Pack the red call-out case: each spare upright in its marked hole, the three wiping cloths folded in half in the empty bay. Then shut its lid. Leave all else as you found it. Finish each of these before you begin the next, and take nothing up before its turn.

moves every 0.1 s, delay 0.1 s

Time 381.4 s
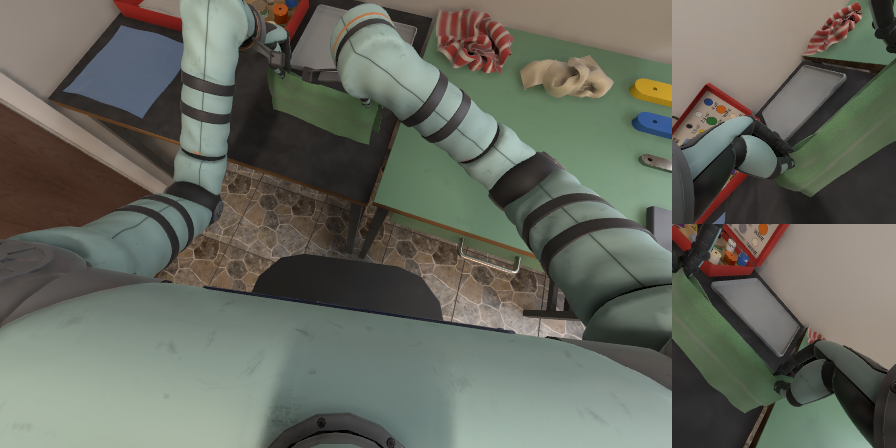C572 R510603339500600499535501594001t511539601i519548606m504555605e564588287 L469603358500600499465499406000t511461602i518454606m503446604e432606288 E508566

hold
hold
hold
hold
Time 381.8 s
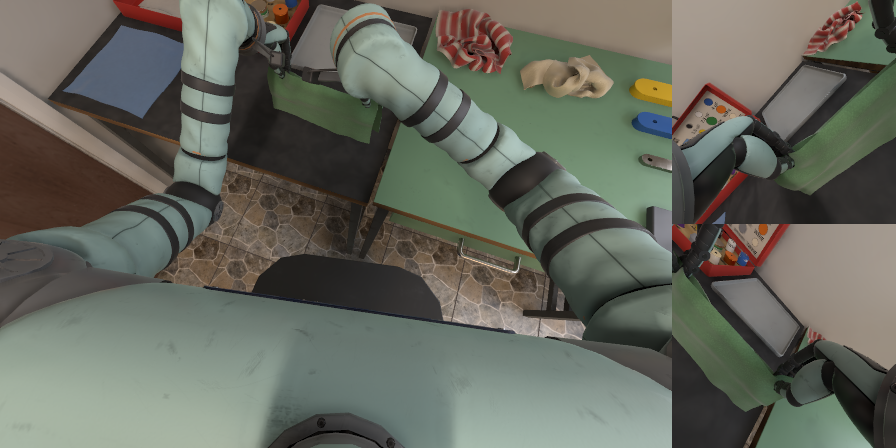C572 R510603339500600499535501594001t511539601i519548606m504555605e564588287 L468603358500600499465499406000t511461602i518454606m503446604e432606288 E508566

hold
hold
hold
hold
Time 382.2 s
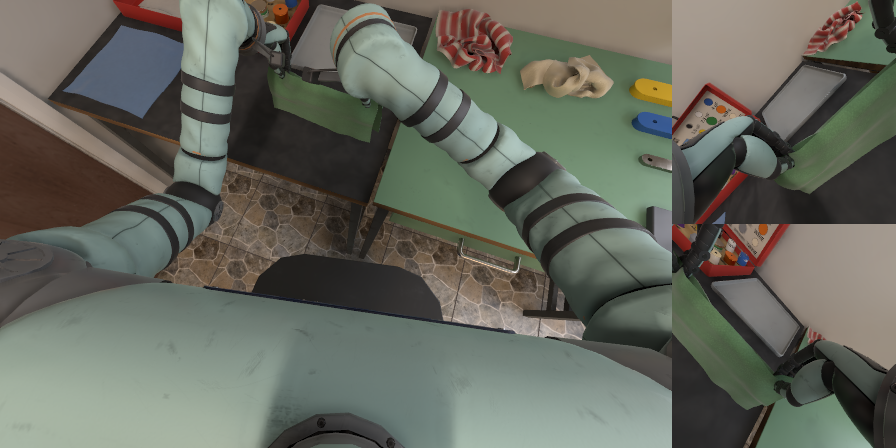C572 R510603339500600499535501594001t511539601i519548606m504555605e564588287 L468603358500600499465499406000t511461602i518454606m503446604e432606288 E508566

hold
hold
hold
hold
B501504500
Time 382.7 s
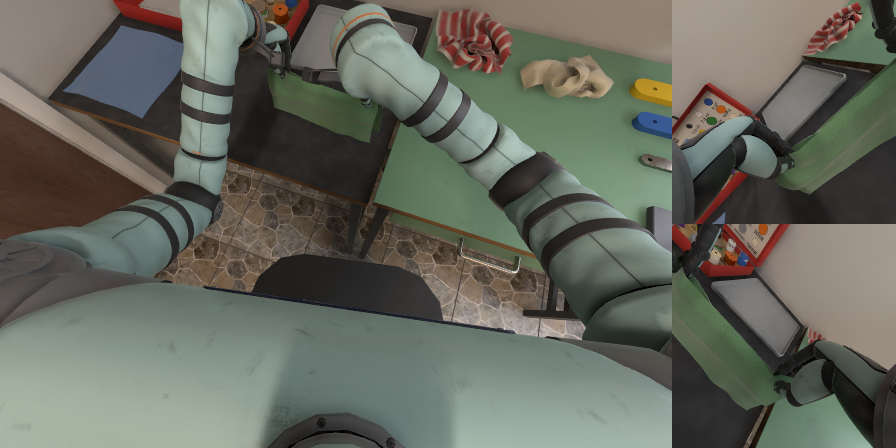C572 R510603339500600499535501594001t511539601i519548606m504555605e564588287 L468603358500600499465499406000t511461602i518454606m503446604e432606288 E508566

B503513500
B505524500
B507534500
B509544500
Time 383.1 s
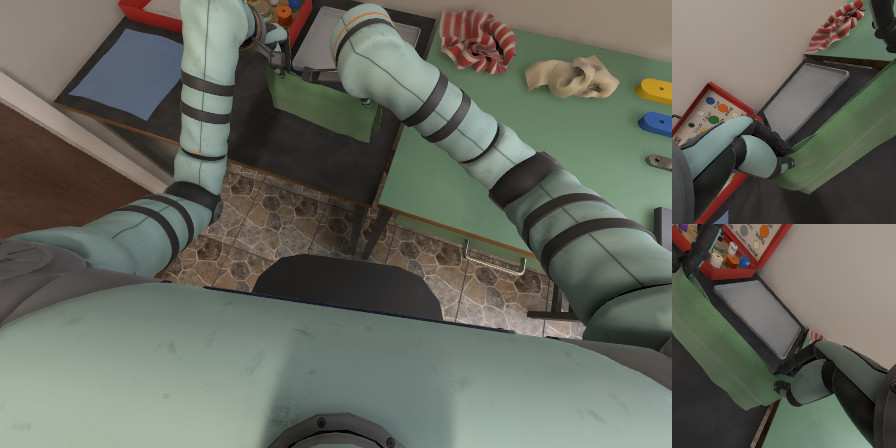C572 R509603339499600499535501594001t511539601i519548606m504555605e562588288 L468602358499600499465499406000t511461602i518454606m503446604e430606289 E508566

B510552500
B511557499
B512560499
B513562500
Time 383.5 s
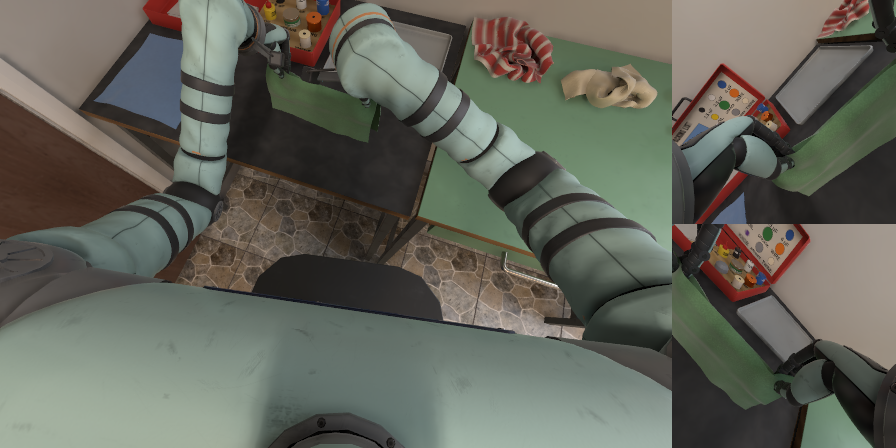C572 R510603339500600499535501594001t511539601i519548606m504555605e564588287 L468603358500600499465499406000t511461602i518454606m503446604e432606288 E508566

B513562500
B512559500
B511554500
B510547500
